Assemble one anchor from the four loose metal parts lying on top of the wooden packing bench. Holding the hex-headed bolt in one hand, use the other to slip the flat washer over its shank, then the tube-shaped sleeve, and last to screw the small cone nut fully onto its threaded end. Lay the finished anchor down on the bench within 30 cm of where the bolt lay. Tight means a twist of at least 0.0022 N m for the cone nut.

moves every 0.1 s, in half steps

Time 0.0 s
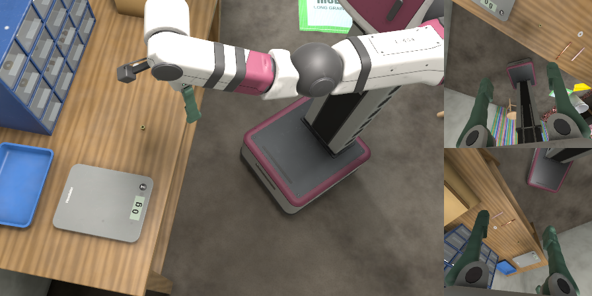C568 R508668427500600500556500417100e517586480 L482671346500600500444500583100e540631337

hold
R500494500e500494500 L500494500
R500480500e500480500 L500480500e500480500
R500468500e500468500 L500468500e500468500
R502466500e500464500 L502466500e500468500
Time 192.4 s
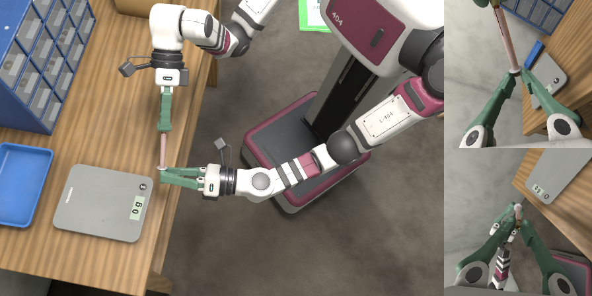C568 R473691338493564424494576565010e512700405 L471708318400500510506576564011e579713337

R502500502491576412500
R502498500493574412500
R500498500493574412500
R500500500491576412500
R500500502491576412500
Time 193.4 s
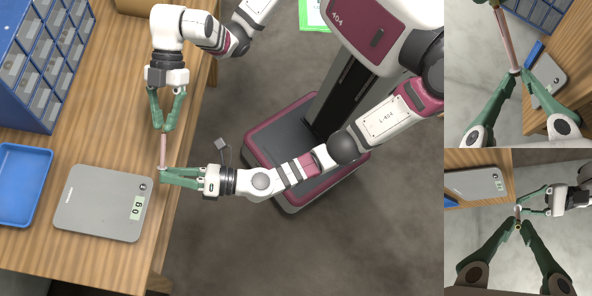C568 R473691338493564424582461459010e512700404 L471708318400500510506576564011e579713337

R500500502493574412500
R500498500493574412500
R500500500491576412500
R502500500491576412500
R502500500491574412500
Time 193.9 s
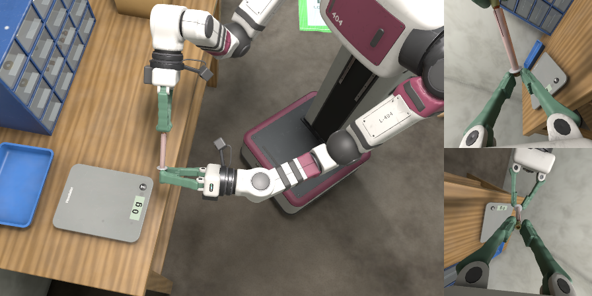C568 R473691338493565424485424437010e512700404 L471708318401500510507577564011e579713337

R500498500493574412500
R500500502493572414500
R500500502493564426500
R500500500493552440500
R500498500496532462500
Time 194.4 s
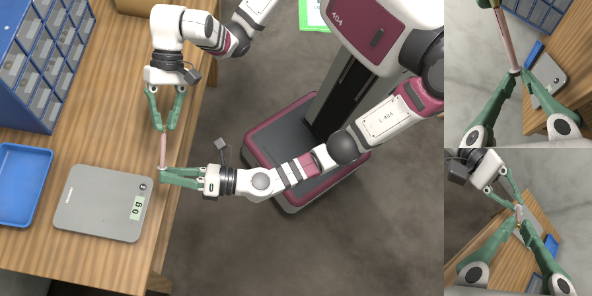C568 R473691338493564424410463477010e512700404 L471708318400500510506576564011e579713337

R500498500500514484510
R500500500500504496500
hold
R502500502500500500500
hold
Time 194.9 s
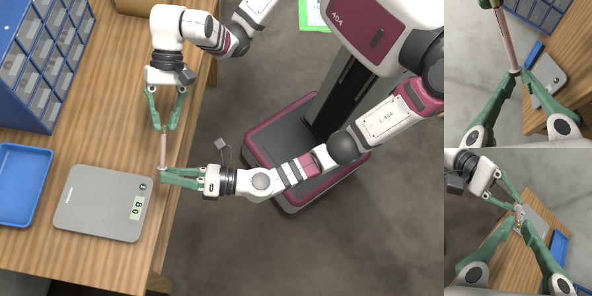C568 R473691338493565424406469483017e512700404 L471708318401500510507577564011e579713337

hold
R500498500500496506500
R500498500502468536500
R500500500507440570500
R500500500509430584500
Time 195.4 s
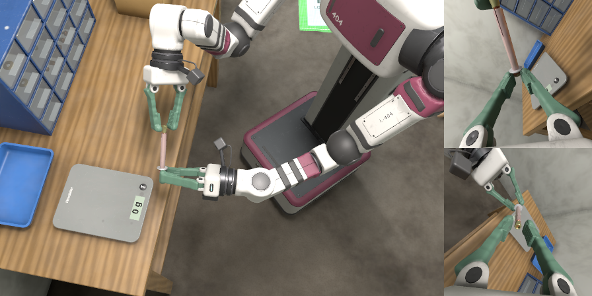C568 R473691338493565424425446461020e512700404 L471708318401500510506577564011e579713337

R500500500509428586500
R500500500507426586500
R500500500507426586500
R500500500509428586500
R502498500509428586500
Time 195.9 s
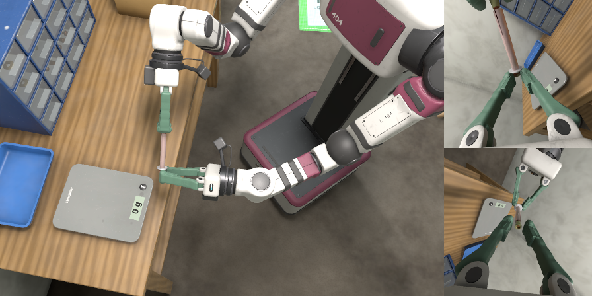C568 R473691338493565424523427436020e512700404 L471708318401500510507577564011e579713337

R502498500509426586500
R500500500509426588500
R500500500507426586500
R502500500507426586500
R500500502509428586500
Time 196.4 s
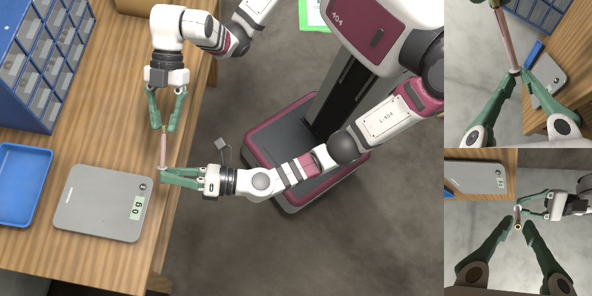C568 R473691338493564424597486479020e512700404 L471708318401500510506577564011e579713337

R500500502509428586500
R500498500507426586500
R500500500507426586500
R500500500509426588500
R500500500509428586500
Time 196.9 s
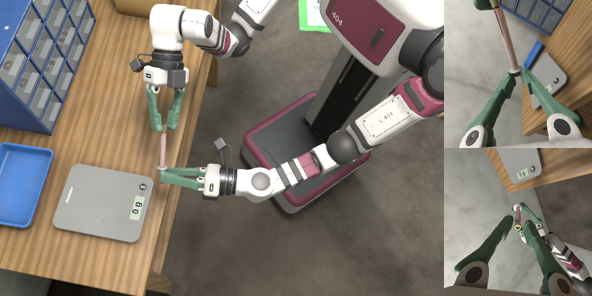C568 R473691338493565424566560545020e512700404 L471708318401500510507577564011e579713337

R502498500507428586500
R502500500507426586500
R500500500507426586500
R500498500507428586500
R500500500509428586500
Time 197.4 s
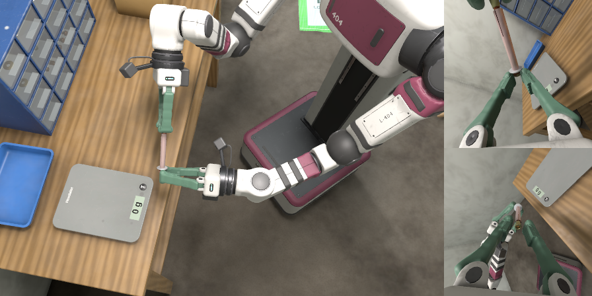C568 R473691338493564424464570562020e512700404 L471708318401500510506577564011e579713337

R500500500509432580488
R500498500505458550500
R500500502500486518500
hold
hold
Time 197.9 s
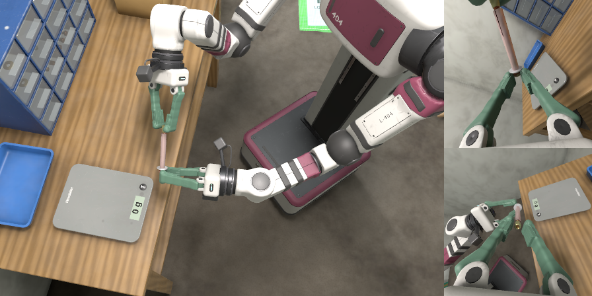C568 R473691338492564424423545546014e512701405 L471708318401500510506577564011e579713337

hold
hold
hold
hold
hold
R502498500498530462500
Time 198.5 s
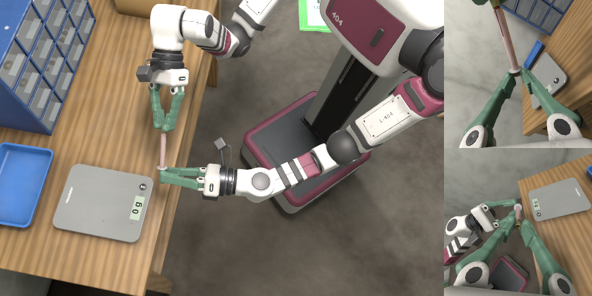C568 R473691338492564424423545546010e512701404 L471708318401500510506577564011e579713337

R502498500493562424500
R500500500491574412500
R500500500491576412500
R500500500491574412500
R500500500491574412500
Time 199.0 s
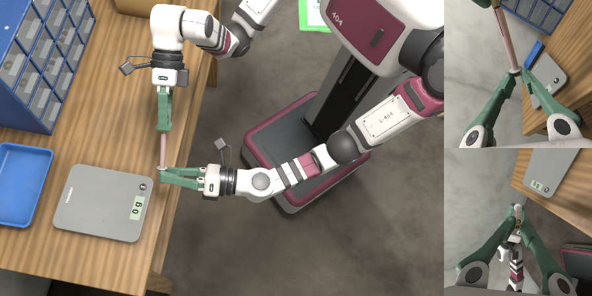C568 R473691338493564423516576562010e512701405 L471708318401500510506576564011e579713337

R500500500493574410500
R500498500491574412500
R500500500491576412500
R502500500491574412500
R502500500493574412500
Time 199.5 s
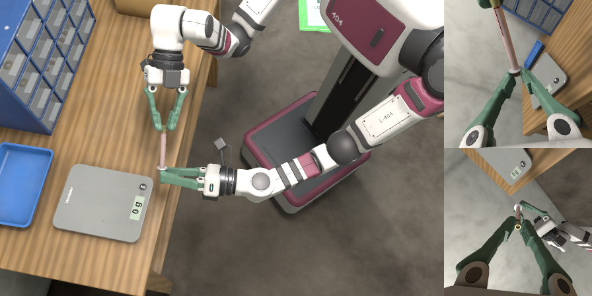C568 R473691338493564423595527513010e513701405 L471708318401500510506576564011e579713337

R500500500493574410500
R500500500491574410500
R500500500491574412500
R500500500491574412500
R500500500493574412500
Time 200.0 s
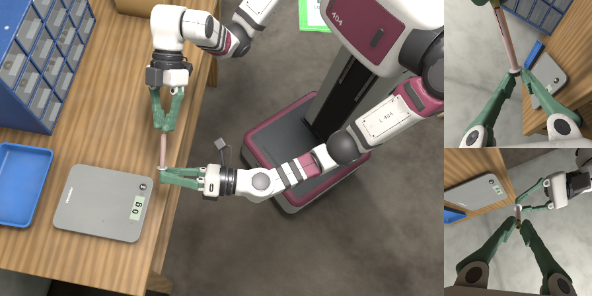C568 R473691338492564423568447449010e513701405 L471708318401500510506577564011e579713337

R500500500493574412500
R500500500491576412500
R502500500491576412500
R502498500491574412500
R500498500491574412500
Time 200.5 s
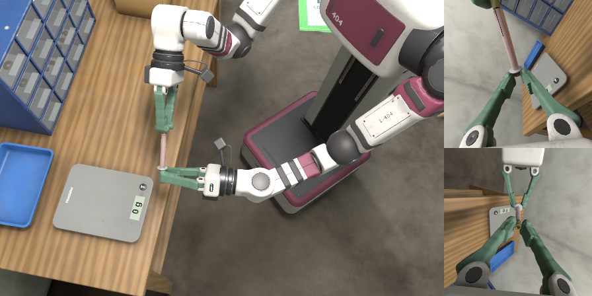C568 R473691338492564424464427442010e513701404 L471708318401500510506576564011e579713337

R500500500491572414500
R500500500493564424500
R500500500493550440500
R500500500496532464500
R502500500498514482510
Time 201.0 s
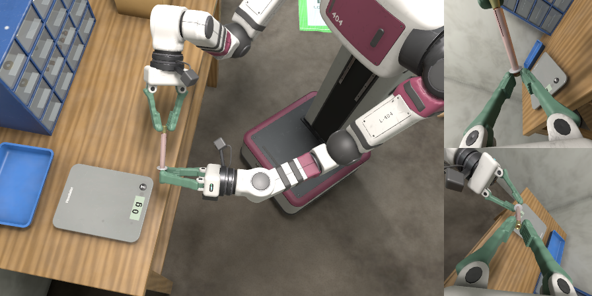C568 R473691338492565424408467481010e513700404 L471708318400500510506576564011e579713337

R502498500500504494500
hold
R500500500
hold
hold
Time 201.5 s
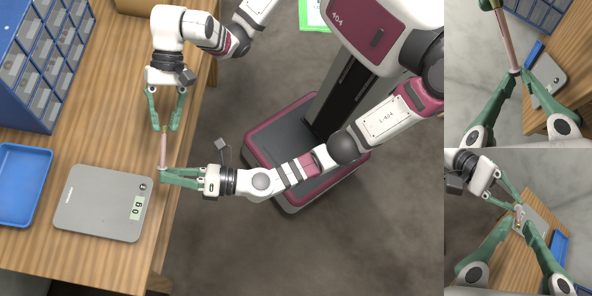C568 R473691338493565424406469483020e513700404 L471708318401500510506577564011e579713337

R500500500500496506500
R500500500502470536500
R500498500507440570500
R500498500509430584500
R500500500509428586500
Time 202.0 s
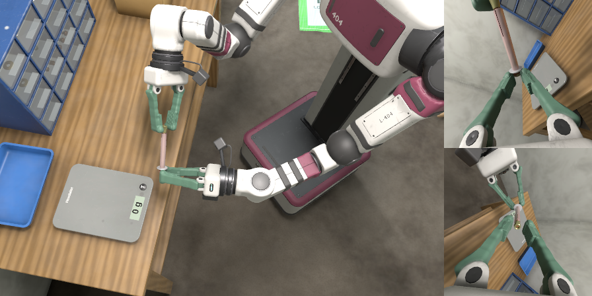C568 R473691338492565424441436452020e513700404 L471708318401500510506577564011e579713337

R502500500507426586500
R502500502507426586500
R500500502509428588500
R500500500509428588500
R502498498509428586500
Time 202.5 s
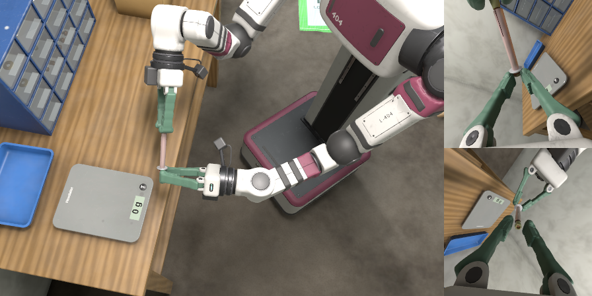C568 R473691338492564424544433440020e513701404 L471708318401500510506577564011e579713337

R500498500509428586500
R500500500509426586500
R500500500509426586500
R500500502507428586500
R500500502507428586500
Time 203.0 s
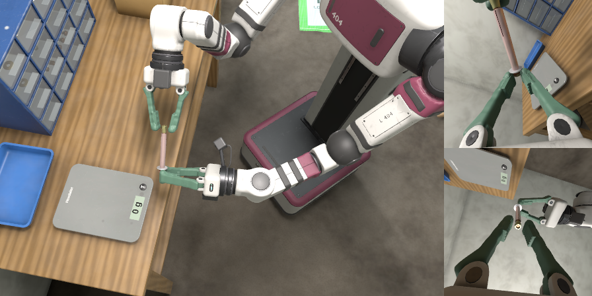C568 R473691338493564423600502493020e513701405 L471708318401500510506577564011e579713337

R500500500509428588500
R500498500509428588500
R502498500509426586500
R502500500509426586500
R500500500507428586500
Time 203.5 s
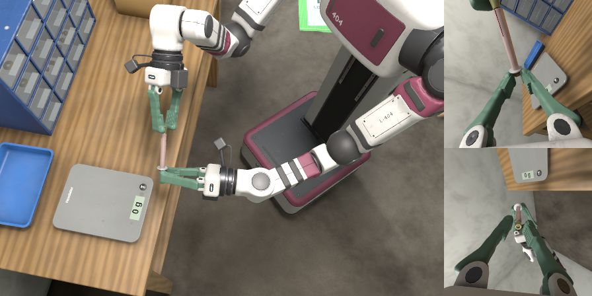C568 R473691338493564424548569554020e512700404 L471708318401500510506577564011e579713337

R500500500507428586500
R500500502509426588500
R500500500509426588500
R500500500507428586500
R500500500507432580488
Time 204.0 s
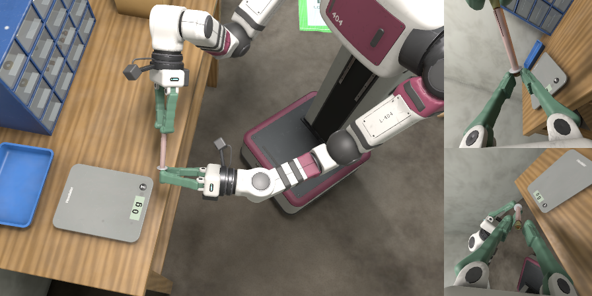C568 R473691338493564424445561557020e512700404 L471708318401500510506577564011e579713337

R500498500505458550500
hold
R502500500500498502500
hold
hold
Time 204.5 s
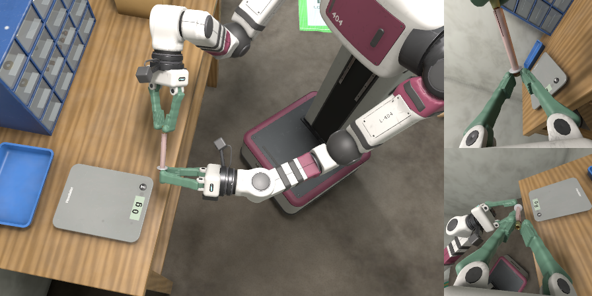C568 R473691338493564424423545545010e512700404 L471708318401500510507577564011e579713337

hold
R500500500500500500497
hold
hold
hold
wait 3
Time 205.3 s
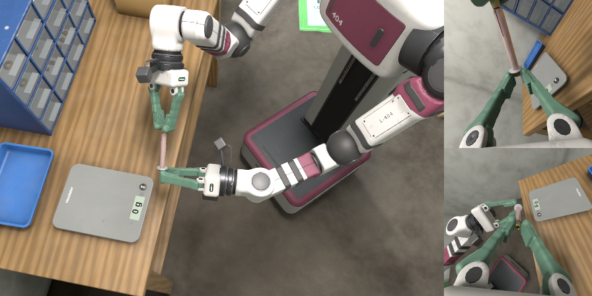C568 R473691338493564424423545545010e512700404 L471708318401500510507577564011e579713337

R500500502498532462500
R500500500493564424500
R500500500493574414500
R502500500493574412500
R502500500493574412500
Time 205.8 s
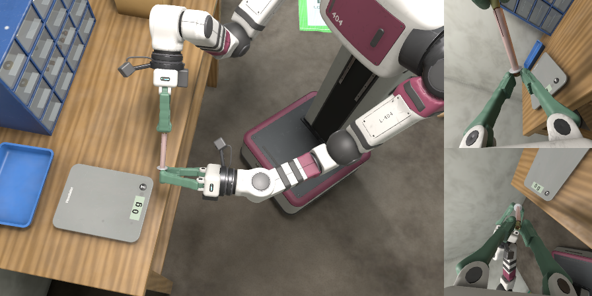C568 R473691338493565424505576564010e512700404 L471708318401500510506576564011e579713337

R500500500493576412500
R500500500491576412500
R500500500491574412500
R500500500493574410500
R500498500493574410500
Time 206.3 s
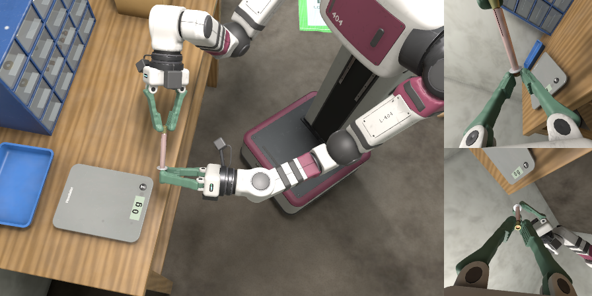C568 R473691338494564424592534521010e512700405 L471708318400500510506576564011e579713337

R500498500493574412500
R502500500493576412500
R502500500493576412500
R500500500491574412500
R500500500491574412500
